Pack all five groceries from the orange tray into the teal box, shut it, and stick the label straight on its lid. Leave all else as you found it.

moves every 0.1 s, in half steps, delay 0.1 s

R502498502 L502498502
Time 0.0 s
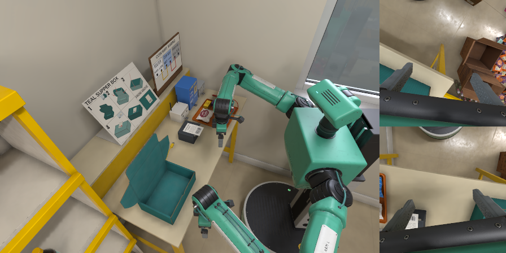C546 R527717432501600500489500401110e557677518 L502730329500600500490500400110e565687263

R502496502 L502496502
R502492502e498496498 L502490502e496494503
R502484502e498488500 L502482502e496484503
R502476502e498480500 L502476502e496476503
R502470502e500474500 L502470502e496472503
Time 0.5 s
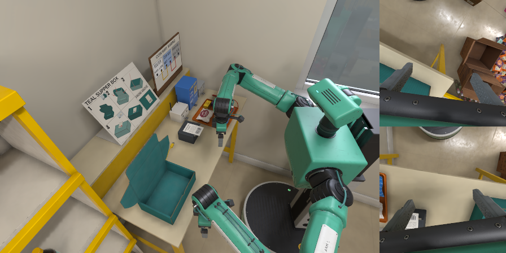C546 R527715432501600500489500401110e557676518 L502728329501600500490500400110e565685263

R502464502e500468500 L502462502e496466503
R502458502e500462498 L502456502e496462503
R502450502e500458498 L502450502e495458503
R504450501e500458498 L502450502e495458503
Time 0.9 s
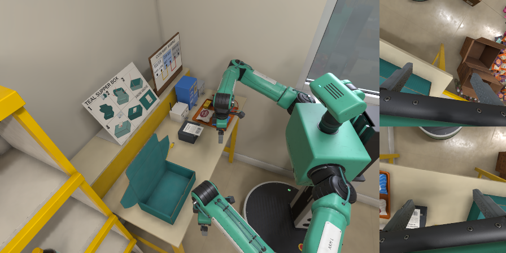C546 R527708432501600500489500401110e557669518 L502721329500600500490500400110e565678263

R504452501e498460498 L502452502e495458503
R502456502e498460500 L502454502e496456503
R502454502e500458500 L502452502e496454503
R503458504e500460500 L503456504e496458503
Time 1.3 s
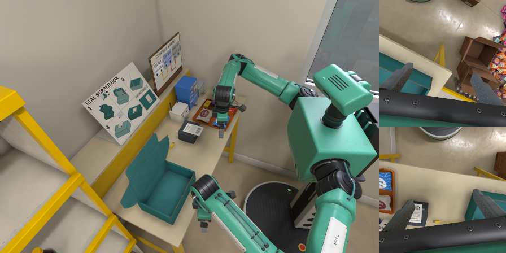C546 R527698431501600500489500401110e557659518 L501711329501600500490500400110e565669263

R503458504e498462500 L505458503e496460503
R502456502e498460498 L502456502e496458503
R502456502e498460498 L502456502e496458503
R502456502e498460498 L502456502e496458503
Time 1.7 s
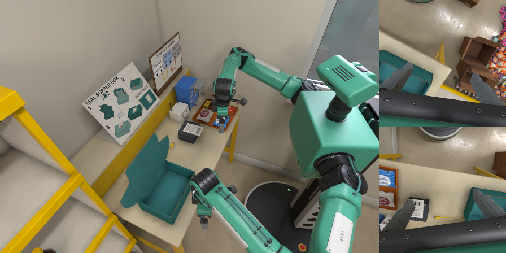C546 R527689432501600500489500401110e557650518 L502702329500600500490500400110e565660263

R502454502e500458500 L502454502e496456503
R502458502e500460500 L502458502e496460503
R504462501e498464500 L504460501e496462503
R502458502e498462500 L502456502e495460503
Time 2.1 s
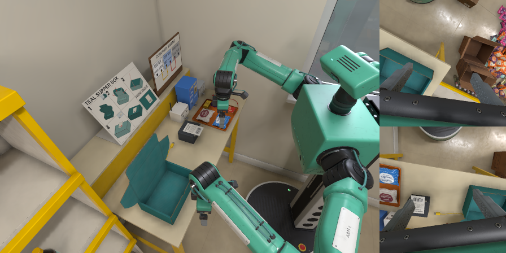C546 R527680431501600500489500401110e557641518 L501693329500600500490500400110e565651263

R502456502e498460500 L502454502e495456503
R503452504e500456500 L503452504e495454503
R505454503e500458500 L505454503e496456503
R502456502e498460498 L502456502e496458503
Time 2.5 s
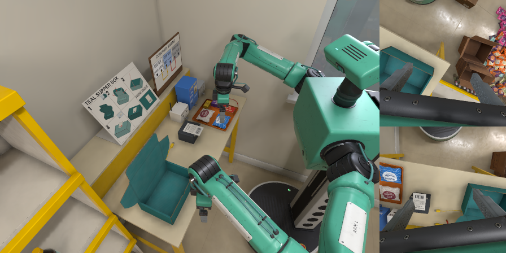C546 R527671431501600500489500401110e557632518 L501684329501600500490500400110e565642263

R502456502e498460498 L502454502e496458503
R502456502e498460498 L502454502e495456503
R502456502e500458500 L502452502e495456503
R505454503e500458498 L502452502e496456503
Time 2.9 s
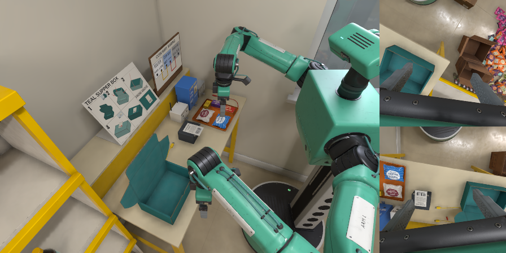C546 R527662431501600500489500401110e557623518 L501675329501600500490500400110e565633263

R505454503e500460498 L503454504e495458503
R502458502e498462498 L505460503e495460503
R502456502e498460498 L504456501e495458503
R502456502e498458498 L502454502e496456503
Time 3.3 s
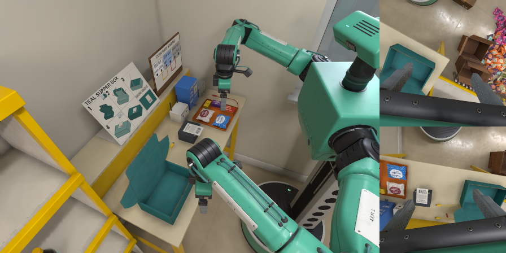C546 R527653431501600500489500401110e557614518 L502666329501600500490500400110e565624263

R504456501e498458500 L502454502e495456503
R505452503e498458498 L503452504e495454503
R503452504e500456500 L503450504e496452503
R503456504e500458498 L503454504e496456503
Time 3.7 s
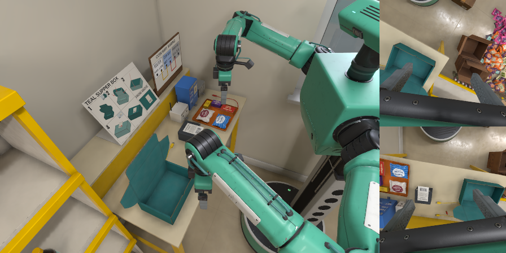C546 R527644431501600500489500401110e557605518 L501657329501600500490500400110e565614263

R502460502e498462498 L504458501e496460503
R502454502e498460498 L504456501e495458503
R502454502e498458498 L502454502e495456503
R504458501e498460500 L502456502e495456503
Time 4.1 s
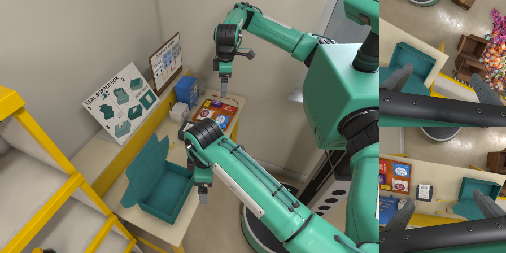C546 R527634431501600500489500401110e557596518 L502648329501600500490500400110e565605263

R505466503e498462500 L503462504e496458503
R503472504e498470500 L503470504e496466503
R503478504e498482498 L502478502e496478503
R502486502e498492498 L502486502e496488503
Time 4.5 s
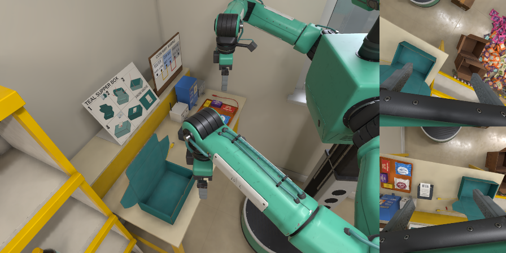C546 R527627432501600500489500401110e557587519 L501640329500600500490500400110e565597263

hold
hold
hold
hold
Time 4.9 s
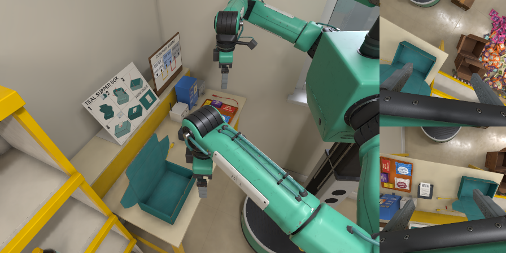C546 R527626431501600500489500401110e557586518 L501639329501600500490500400110e565595262

hold
B506502503
B516505508
B526508514
B535511519
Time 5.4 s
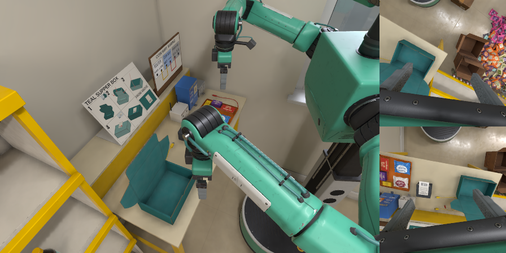C546 R524625429500600500490500400110e553586517 L500638327500600500492500400110e564595261

B542513523
B547515525
B548515526
B548515526
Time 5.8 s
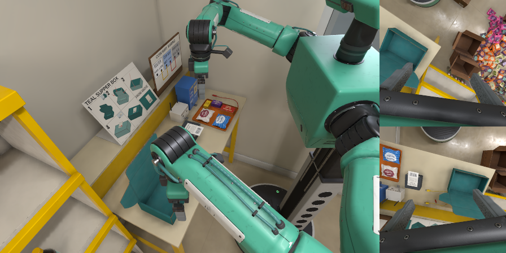C546 R501626416501600500497500400110e528586507 L484639312501600500499500400110e555595253

B546515525
B541513522
B533510518
B524507513
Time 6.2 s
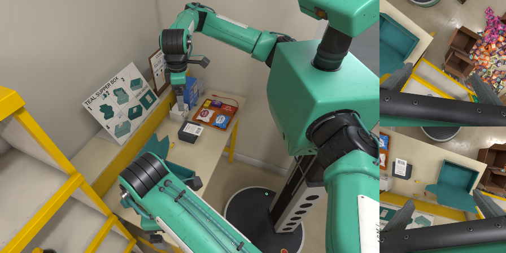C546 R482626402501600500504500400110e502586494 L473639297501600500505500400110e547595242

B514505508
hold
hold
R507496505
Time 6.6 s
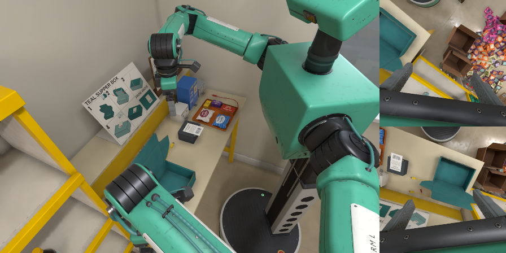C546 R478626398501600500506500400110e492586489 L470639292501600500507500400110e545595237

hold
hold
hold
hold
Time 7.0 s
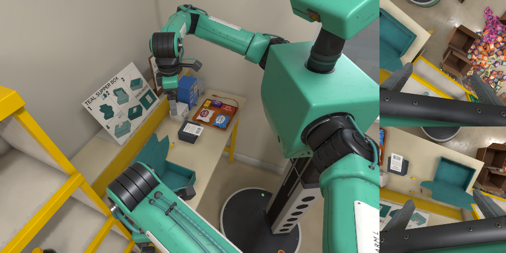C546 R478626398501600500506500400110e492586489 L470639293501600500507500400110e544595238

hold
hold
hold
hold
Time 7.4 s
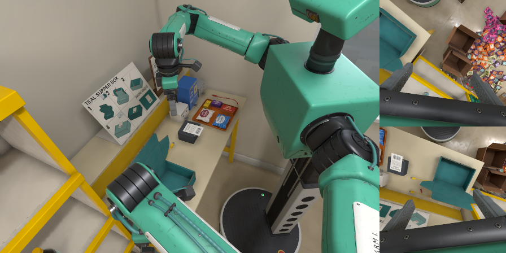C546 R478625398501600500506500400110e492586489 L470638293500600500507500400110e545595238

R500500502
R502502502497504496500
R508504500495510495500
R512506500490516492500e502510512
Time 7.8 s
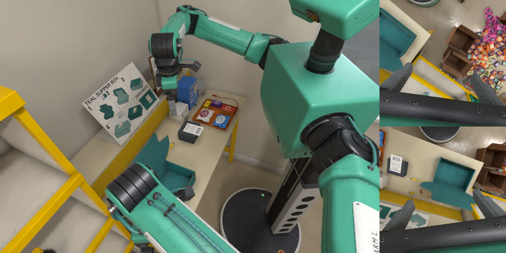C546 R478626397502600499504499400110e492586489 L470639292501600500507500400110e544595238

R516508499487520488500e505508515
R520510498485526485500e505512517
R522510496484532481500e507516523
R521510494481536477500e509516527
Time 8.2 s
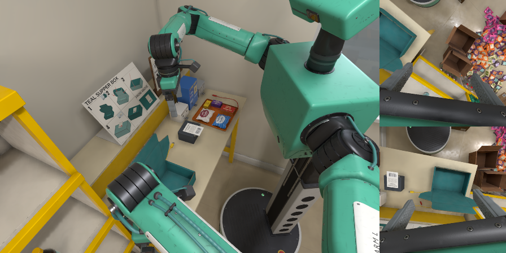C546 R481628396511599489487491401110e494588492 L470639293501600500507500400110e545595238

R523508491480542471500e510522531
R526504489479548465500e513522532
R526500487480554461500e516522538
R524494487479560455500e518526541
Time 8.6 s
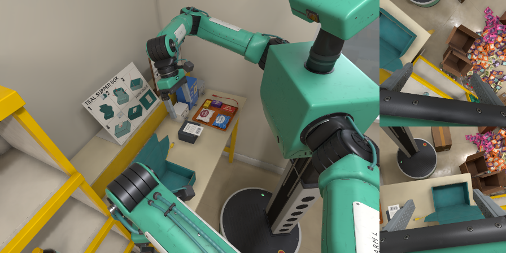C546 R485630394525592470453484413110e496591499 L470639293501600500507500400110e545595238

R520490488480564449500e521528543
R514484487480568441500e526528548
R508478488481572434500e528532547
R496470493481576426500e532532549
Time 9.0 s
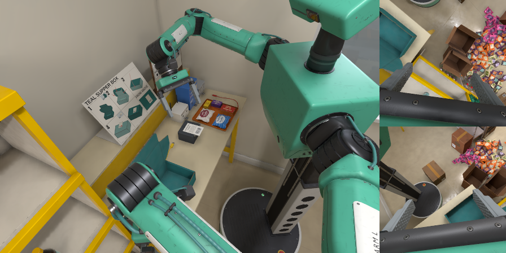C546 R488627390537573442415502448110e501596508 L470639293501600500507500400110e545595238

R485468497482578420500e537534552
R474466503480578412500e541532551
R460464512481576406500
R445468523480576398500
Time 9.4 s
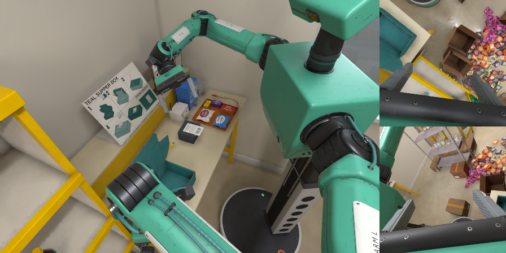C546 R484621390530542415415553496110e509602519 L470639293501600500507500400110e545595238

R432474536479576392500
R422484550475576387500
R413494564471574383500
R408512581466572382500
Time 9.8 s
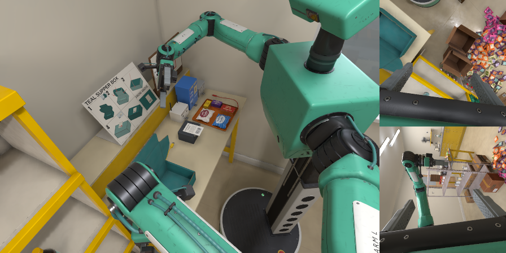C546 R468617398499514401485598514110e520608529 L470639293501600500507500400110e545595238

R407528598460572381500
R412546611456572380500
R423562625452572383500
R437580635449574386500
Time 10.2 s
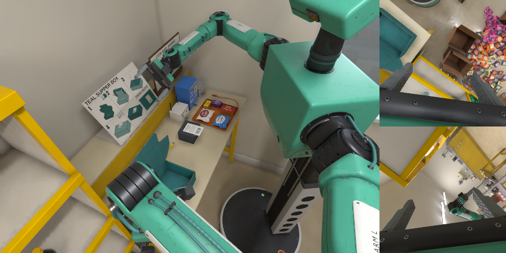C546 R448624420454506411564572472110e533612538 L470639293501600500507500400110e544595238

R455594644446576391500
R476608647442576395500e564510526
R497616649442580401500e565506522
R519620647443582409500e563502520
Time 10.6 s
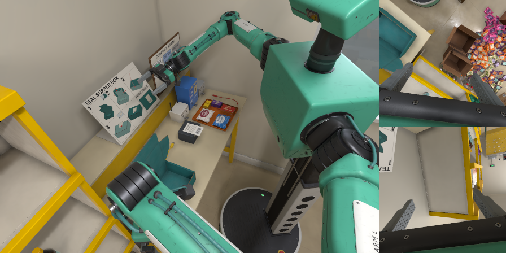C546 R440646451423526441559493420110e548615545 L470639293501600500507500400110e544595238

R542624640444582415500
R559620633446584421500
R577616621450586424500
R593608608455584429500
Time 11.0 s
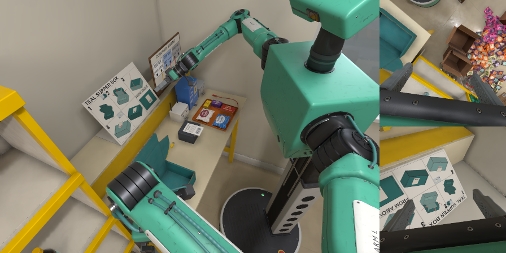C546 R450672480423558474484443419110e563615549 L470638293501600500507500400110e544595238

R605598595461582436500
R612586582466580442500
R616574569471576447500
R615562557476572452500e537496503
